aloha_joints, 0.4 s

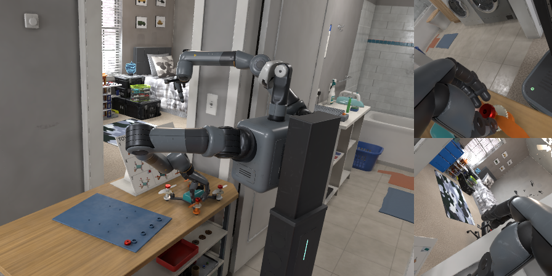R joints 142 21 -134 58 -75 70 -110, 685 -26 470, 24 -36 -90, 86 -36 37, 96, tips 17 -13 122, 29 106 123, 6 107 125, -18 107 121. L joints 66 83 -100 124 -63 37 98, 313 121 86, 3 0 -100, 32 95 1, 26, tips 17 -25 124, 25 -68 125, 6 -68 125, -13 -40 66. Torso joints 634. Base. Camera -689 1024 828, 70 -64 -32, -65 -75 8
[1.147, 1.445, -1.748, 2.163, -1.103, 0.644, 1.709, 0.27, 0.017, -0.025, 0.124, 0.025, -0.068, 0.125, 0.006, -0.068, 0.125, -0.013, -0.040, 0.066, 2.470, 0.373, -2.331, 1.016, -1.317, 1.228, -1.921, 1.00, 0.017, -0.013, 0.122, 0.029, 0.106, 0.123, 0.006, 0.107, 0.125, -0.018, 0.107, 0.121, 0.634, 0.000, 0.000, 0.000]

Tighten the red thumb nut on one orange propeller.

[1.148, 1.440, -1.747, 2.161, -1.103, 0.651, 1.701, 0.07, 0.018, -0.043, 0.119, 0.025, -0.059, 0.123, 0.006, -0.059, 0.122, -0.013, -0.040, 0.064, 2.470, 0.373, -2.331, 1.016, -1.317, 1.228, -1.921, 1.00, 0.017, -0.013, 0.122, 0.029, 0.106, 0.124, 0.006, 0.107, 0.125, -0.018, 0.107, 0.121, 0.634, 0.000, 0.000, 0.000]
